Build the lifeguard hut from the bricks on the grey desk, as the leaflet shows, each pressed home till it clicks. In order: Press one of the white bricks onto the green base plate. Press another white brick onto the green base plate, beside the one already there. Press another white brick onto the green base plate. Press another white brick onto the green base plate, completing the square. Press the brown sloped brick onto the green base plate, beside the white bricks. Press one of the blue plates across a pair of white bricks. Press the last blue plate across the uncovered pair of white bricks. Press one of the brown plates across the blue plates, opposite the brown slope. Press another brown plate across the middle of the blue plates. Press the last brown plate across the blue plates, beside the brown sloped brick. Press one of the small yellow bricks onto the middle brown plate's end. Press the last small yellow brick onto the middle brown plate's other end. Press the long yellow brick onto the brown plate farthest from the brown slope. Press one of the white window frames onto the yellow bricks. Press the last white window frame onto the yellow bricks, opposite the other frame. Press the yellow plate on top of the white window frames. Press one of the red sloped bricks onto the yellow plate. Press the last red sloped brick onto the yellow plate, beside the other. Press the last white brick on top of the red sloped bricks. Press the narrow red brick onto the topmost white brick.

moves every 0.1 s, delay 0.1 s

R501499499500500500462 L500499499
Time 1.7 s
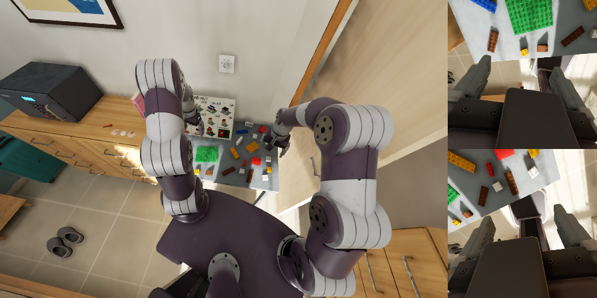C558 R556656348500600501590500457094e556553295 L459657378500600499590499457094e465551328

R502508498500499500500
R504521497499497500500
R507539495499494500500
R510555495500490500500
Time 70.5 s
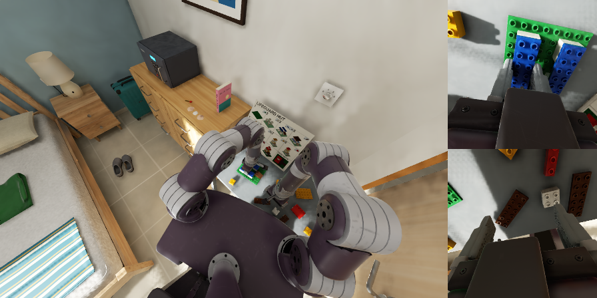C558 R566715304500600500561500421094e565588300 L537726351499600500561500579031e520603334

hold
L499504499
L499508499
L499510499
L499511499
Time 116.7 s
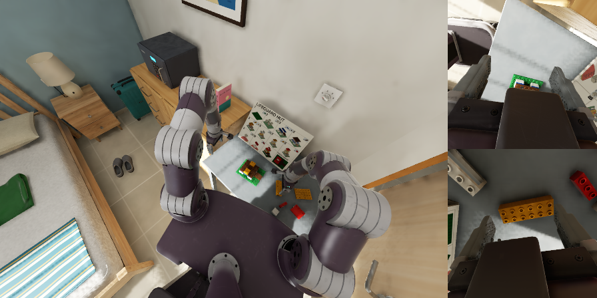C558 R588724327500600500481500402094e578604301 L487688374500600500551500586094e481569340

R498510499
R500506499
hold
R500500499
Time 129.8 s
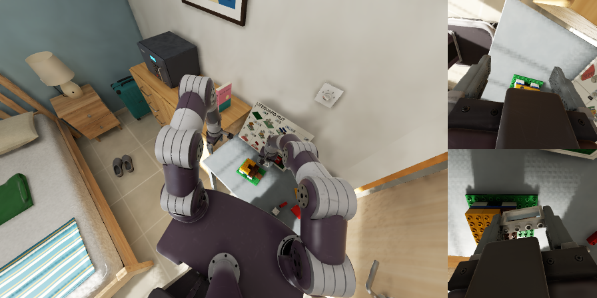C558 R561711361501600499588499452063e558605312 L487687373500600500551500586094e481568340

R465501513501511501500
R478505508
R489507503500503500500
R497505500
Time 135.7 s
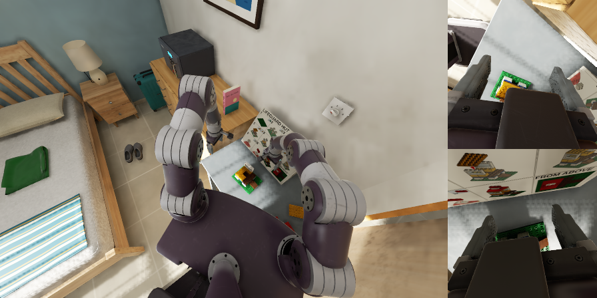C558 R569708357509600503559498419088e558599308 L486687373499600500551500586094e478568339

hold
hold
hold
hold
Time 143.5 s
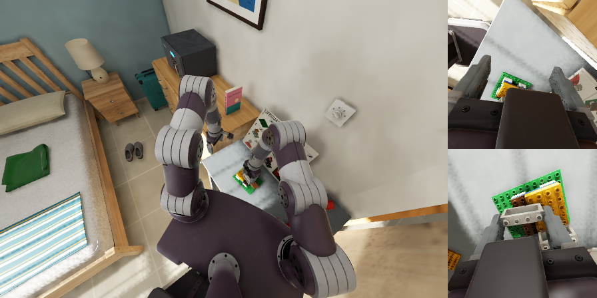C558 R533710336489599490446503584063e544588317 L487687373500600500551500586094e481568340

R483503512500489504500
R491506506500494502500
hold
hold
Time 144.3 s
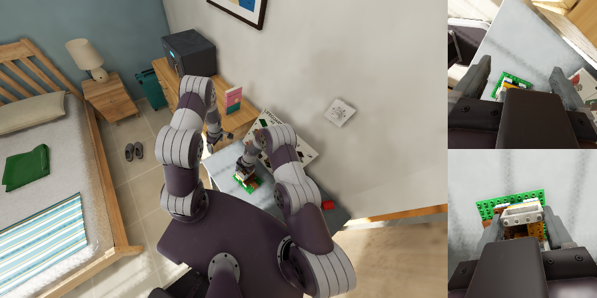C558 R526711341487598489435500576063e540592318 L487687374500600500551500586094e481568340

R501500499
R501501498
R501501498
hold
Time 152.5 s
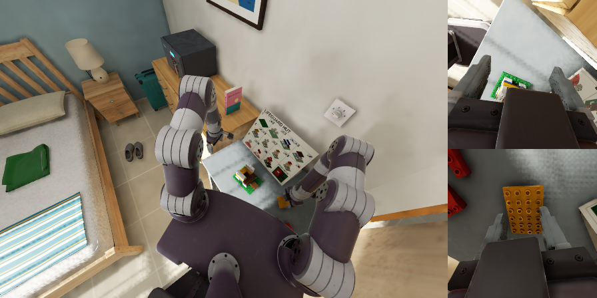C558 R588721305501600500479501598053e593596309 L487687373500600500551500586094e481568340

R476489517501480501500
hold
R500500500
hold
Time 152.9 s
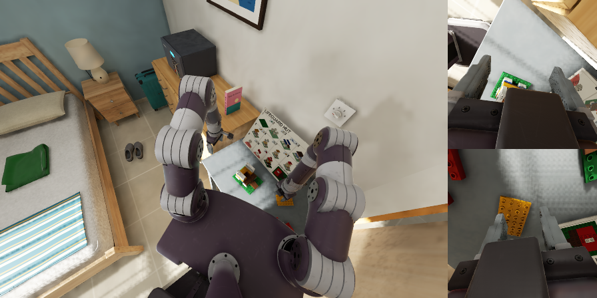C558 R580718312501600500457500590053e580591314 L487687374500600500551500586094e481568340

hold
R507504497500507500535
R514510495500515500500
R521514493500524500500
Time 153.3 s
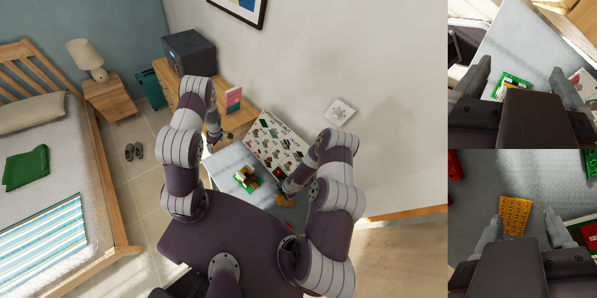C558 R582719311500600500463500593079e582592314 L487687374500600500551500586094e481568340

R523516492500529500500
R520513493500524500500
R513509495500515500500
R506504497
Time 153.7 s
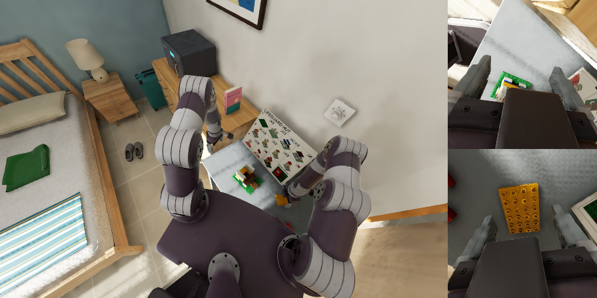C558 R590725309499600500497500600088e590598311 L487687374500600500551500586094e480568340

R501500499500502499500
hold
R500499499
hold
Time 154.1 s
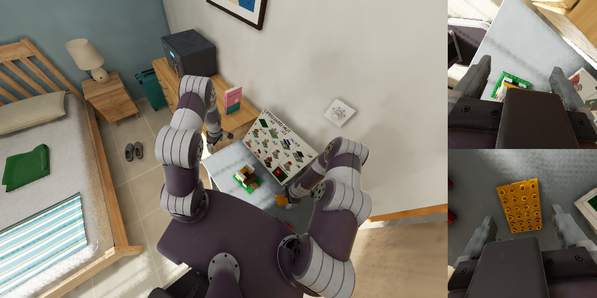C558 R591726309500600500500500600088e592600310 L487687374500600500551500586094e481568340

R500500499500500500492
R500505500
R501511499500499500500
R501514499
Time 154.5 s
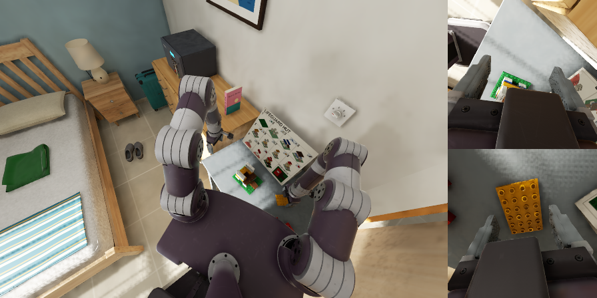C558 R591728309500600500500500600080e592600310 L487687374500600500551500586094e481568340

R500513499
R499509499
R500505499
R500502499
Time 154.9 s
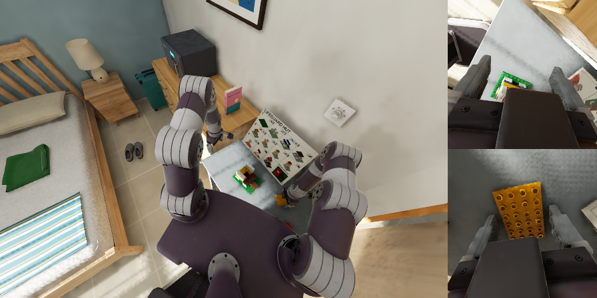C558 R592733308500600500499500600080e592606311 L487687374500600500551500586094e481568340

R500501499
hold
R500499499501500500473
R500499500
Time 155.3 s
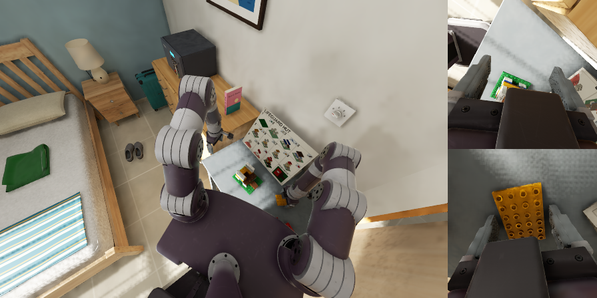C558 R592733308500600500499500600078e593607311 L487687374500600500551500586094e481568340

R500500500500500500500
hold
hold
hold
R497489501500499500500
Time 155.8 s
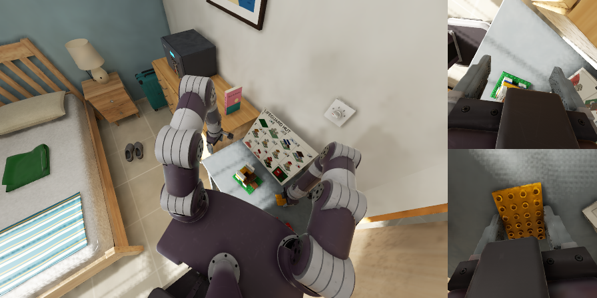C558 R592733309500600500499500600063e593607311 L487687374500600500551500586094e481568340

R491477504500497500500
R477468514500493500500
R463465524500488500500
R454466530500484500500
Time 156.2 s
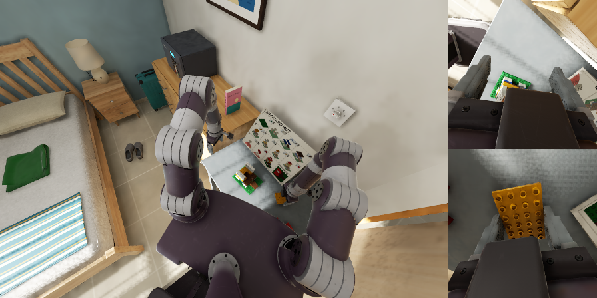C558 R587726311500600500495500600063e587599313 L487687374500600500551500586094e480568340

R451469531500482501500
R450473532499480501500
R451476533499479501500
R450478533500479500500
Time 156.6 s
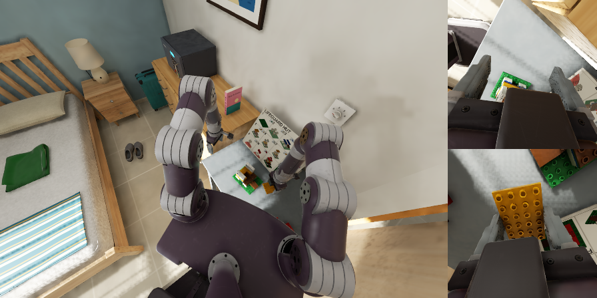C558 R568713324500600500470500595063e566587316 L487687373500600500551500586094e481568340

R448480532500481501500
R449483533500483501500
R452488531501485501500
R459496526501488501500
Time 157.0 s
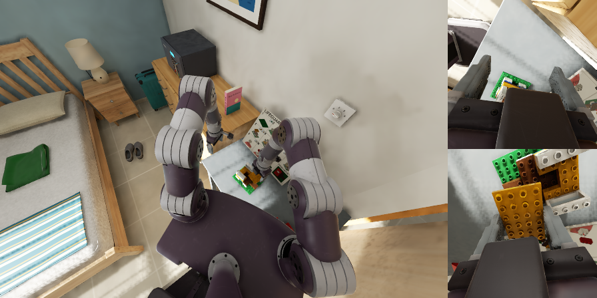C558 R547704339501600500445501584063e548582316 L487687374500600500551500586094e481568340

R468503520500492501500
R482508511500496501500
R492510505501498501500
hold
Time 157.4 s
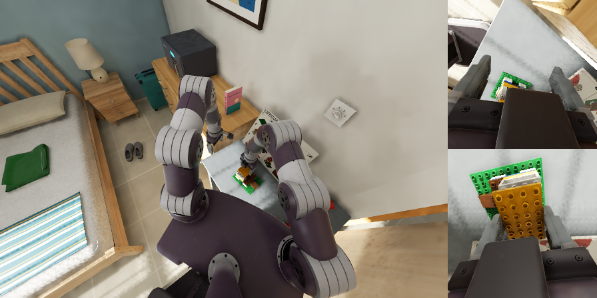C558 R534705347500600499435501576063e540586316 L487687373500600500551500586094e481568340

R500502499
hold
hold
R501500499
R501502498
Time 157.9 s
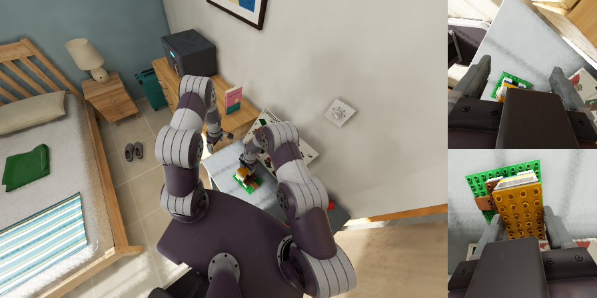C558 R533707348500600500435500576063e539588316 L487687373500600500551500586094e481568340

R501502498
R500501498
R500500499
R500501499
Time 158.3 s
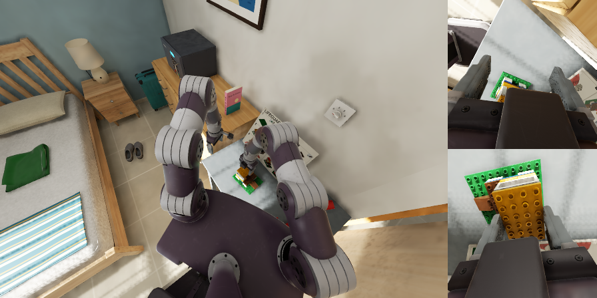C558 R533708347500600500435500576063e539589317 L487687373500600500551500586094e481568340

hold
R501502499
hold
hold
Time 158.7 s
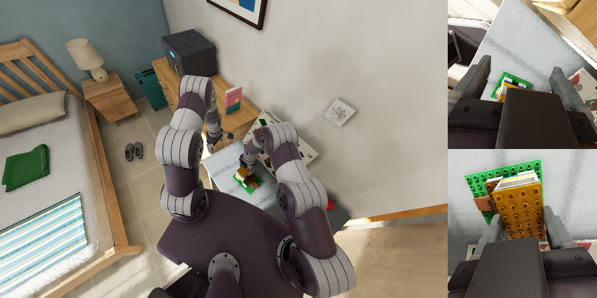C558 R533708348500600500435500576063e539589317 L487687374500600500551500586094e481568340

hold
R500505499
R500508498
R501510498
R501512498
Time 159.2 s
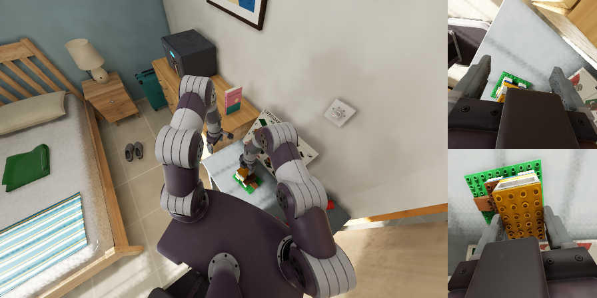C558 R533708348500600500435500576063e539590317 L487687374500600500551500586094e481568341

R501511498
hold
hold
R500505498
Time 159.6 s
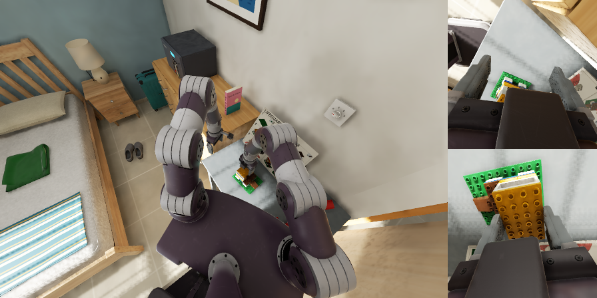C558 R533709349500600500435500576063e540590318 L487687374500600500551500586094e481568341

R500501498500500500511
R500500498
R500499499
hold
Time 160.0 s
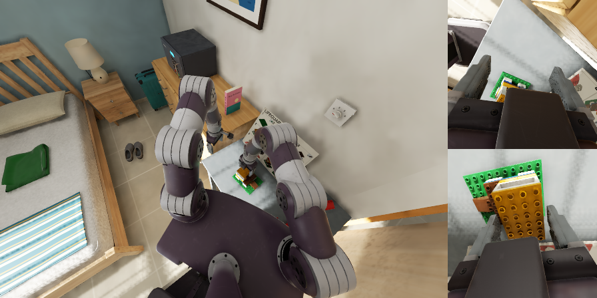C558 R533709347500600500435500576074e539590317 L487687373500600500551500586094e481568340

R501498498
hold
hold
hold
hold
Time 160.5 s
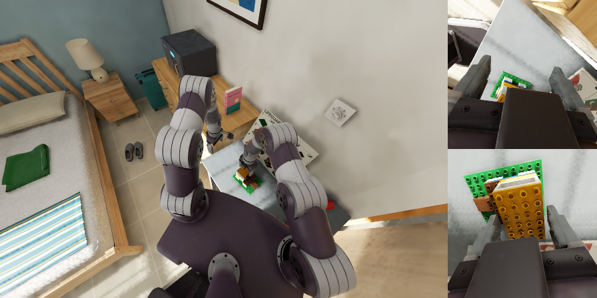C558 R533709348500600500435500576074e539590317 L487687373500600500551500586094e481568340

hold
hold
R501499498
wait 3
R501488499500502500500
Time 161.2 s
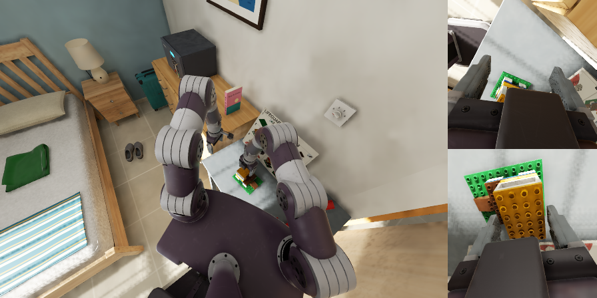C558 R533709347500600500435500576074e539590317 L487687373500600500551500586094e481568340

R504477498500506500500
R514471494500515500500
R526472489500524500514
R536479485500531500500
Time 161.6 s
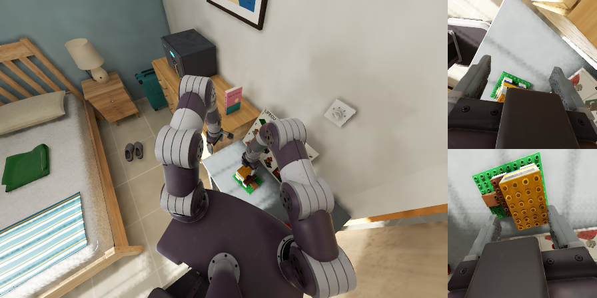C558 R537700346500600500447500585074e541583315 L487687373500600500551500586094e481568340

R541488483499536500500
R542495483499540499500
R541500483499541499500
R540503483500542499500
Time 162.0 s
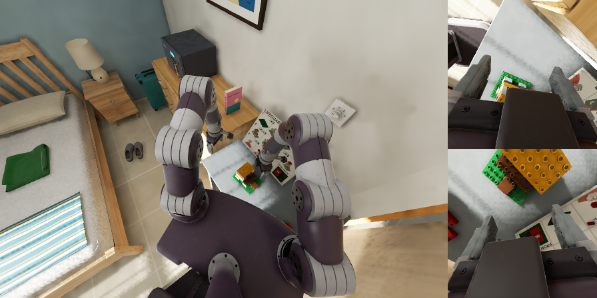C558 R553696340500600500497500600088e552575313 L487687374500600500551500586094e481568340

R540504483500542499500
R539506483500543499500
R539506484500542499500
R540507483499542500500
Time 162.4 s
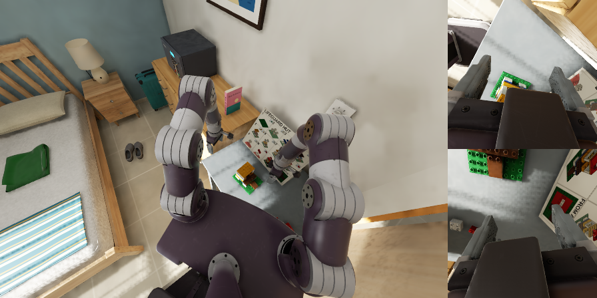C558 R570698333500600501555500583088e564575312 L487687374500600500551500586094e481568340

R542508482499541500500
R543510482500539499500
R545511481500535499500
R550513479500528499500
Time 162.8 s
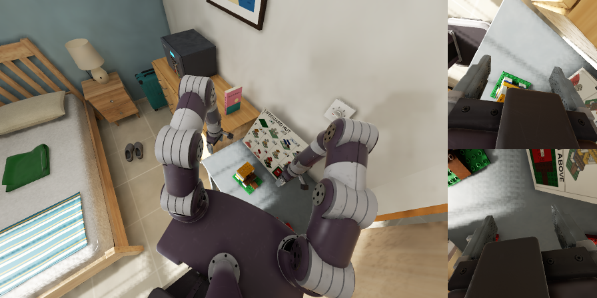C558 R587702326499600500592500540088e579577309 L487687374500600500551500586094e481568340

R555515478500521499500
R558517477500511499500
R561518476500504499500
R562518475
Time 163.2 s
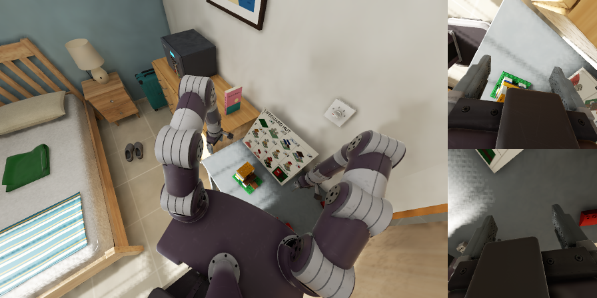C558 R610708317499600500599501515088e596583303 L487687374500600500551500586094e481568340

R563519475
R562519475
R561519475
R555517477
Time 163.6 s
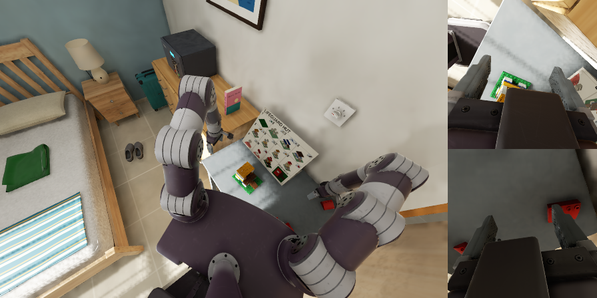C558 R636716307499600500599501515088e613594292 L487687374500600500551500586094e481568340

R546515481500500499500
R533511487
R520506492500499499500
R510502496
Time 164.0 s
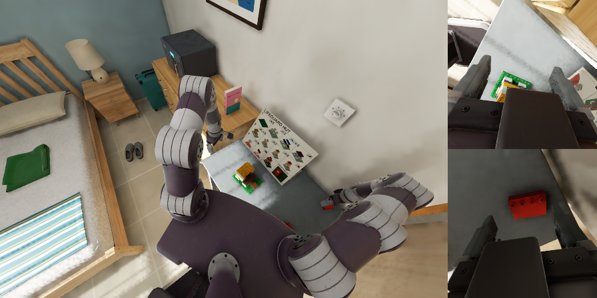C558 R653722301499600500599501514088e622605283 L487687374500600500551500586094e480568340

R503500498
hold
hold
hold
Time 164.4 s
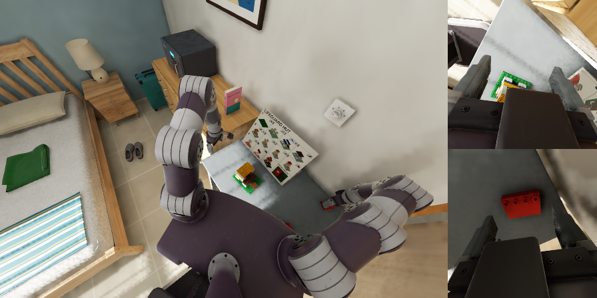C558 R654723300500600500599500515088e623606282 L487687374500600500551500586094e480568340

hold
R498499500
hold
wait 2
R500505501500501500492
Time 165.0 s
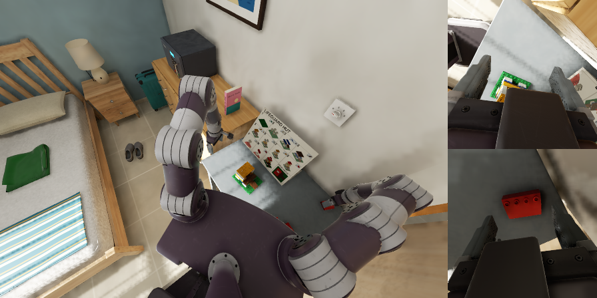C558 R654723300500600500599500515088e623606282 L487687374500600500551500586094e480568340

R500511502
R500517502
R500519500
R499515499
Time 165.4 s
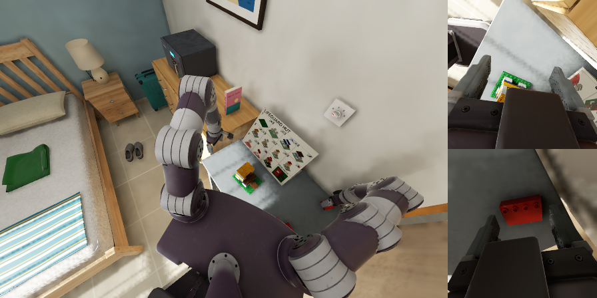C558 R654728301499600500599501514080e623611282 L487687374500600500551500586094e480568340

R499509499
R500504500
hold
hold
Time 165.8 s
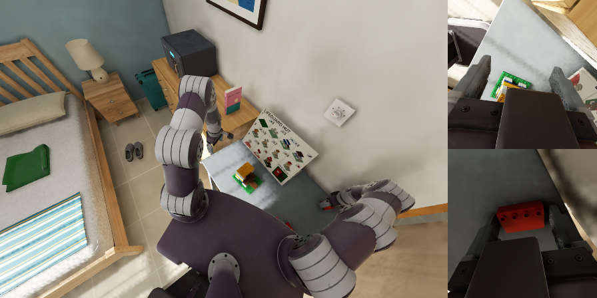C558 R654732301500600500599500514080e623616282 L487687374500600500551500586094e480568340

R499499500500500499473
hold
hold
R499499499
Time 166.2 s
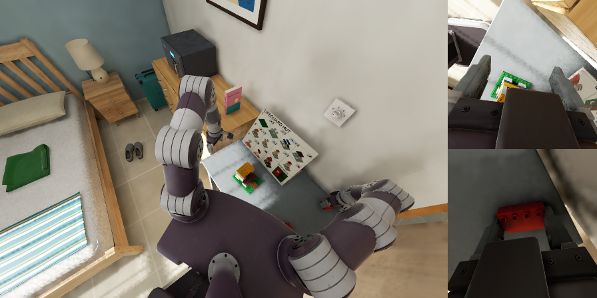C558 R654733301500600500599500514063e623616282 L487687374500600500551500586094e480568340

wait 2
R493494501500501500500
R484488504500502500500
R467484510500505500500
R450484515500508501500
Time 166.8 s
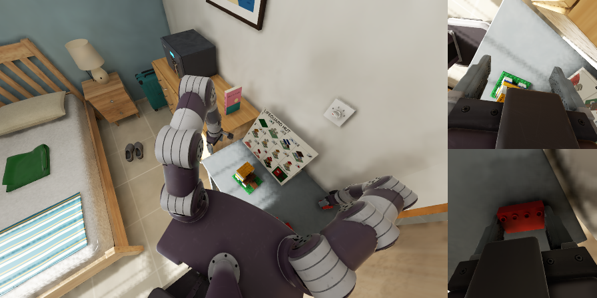C558 R650730302501600500599499512063e622613284 L487687374500600500551500586094e480568340

R441485518500511501500
R438486519500513501500
R438487519500515501500
R439488518500516501500
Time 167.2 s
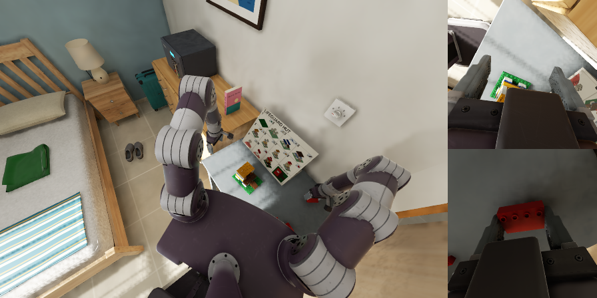C558 R626724310501600500600499495063e612602294 L487687374500600500551500586094e481568340

R439488518500516501500
R438488518500516500500
R439488518499515500500
R439488519499515501500
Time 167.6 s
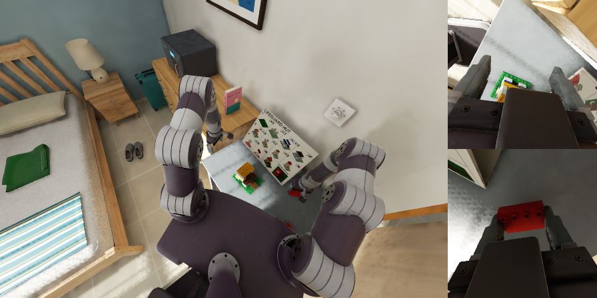C558 R601719318501600500596500472063e596594306 L487687374500600500551500586094e481568340

R441488519500513500500
R445489517500510500500
R459491514500506500500
R474494510500503500500
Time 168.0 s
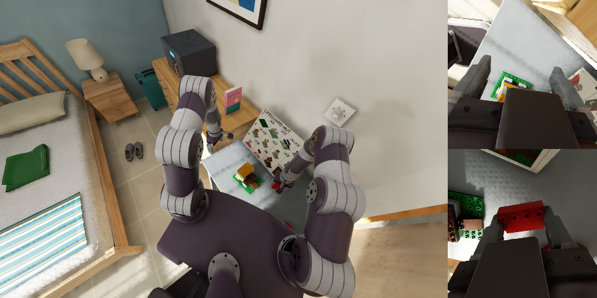C558 R577715325500600500590500456063e576590314 L487687373500600500551500586094e481568340

R488497505500502500500
R496499502
hold
hold
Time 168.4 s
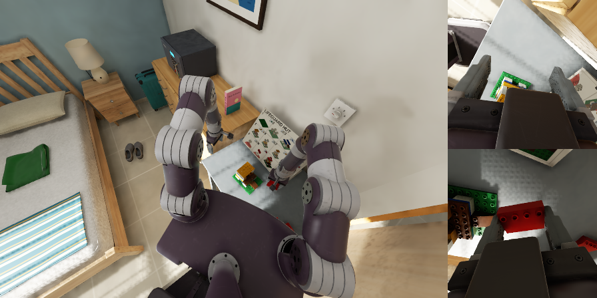C558 R572714327500600500589500454063e570588315 L487687374500600500551500586094e481568340

hold
hold
R501499499
hold
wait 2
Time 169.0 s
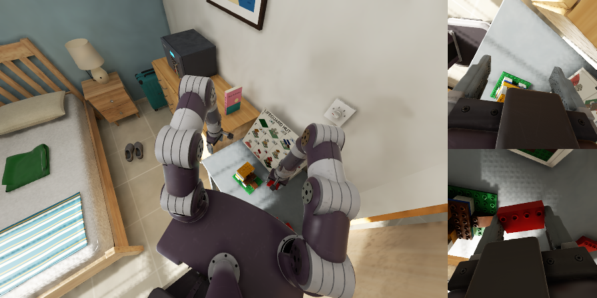C558 R573714327500600500589500454063e570588315 L487687374500600500551500586094e481568340

B496502495
B485508483
B471515467
B461521454
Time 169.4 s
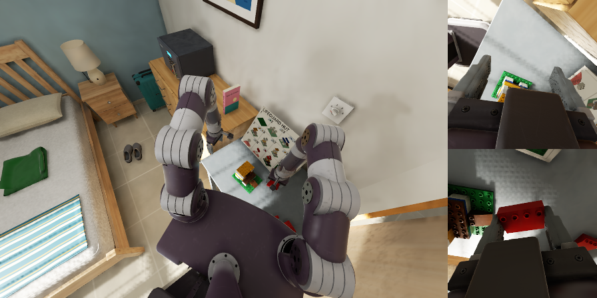C558 R571715326500600500589500454063e568588315 L486687372500600500551500586094e479568339

R497497495 B458524450
B461522455
B472515468
B487507485
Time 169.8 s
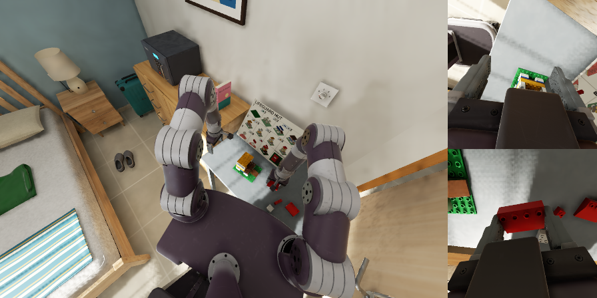C558 R573713328500600501589500454063e572588319 L488686374500600501551499586094e483568343

hold
hold
R501500500
hold
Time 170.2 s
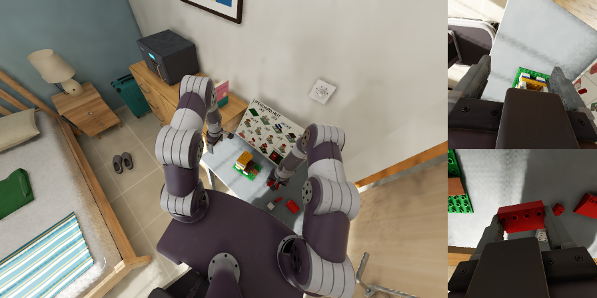C558 R572714327500600500589500454063e569589314 L487687373500600500551500586094e480568339

hold
hold
hold
hold
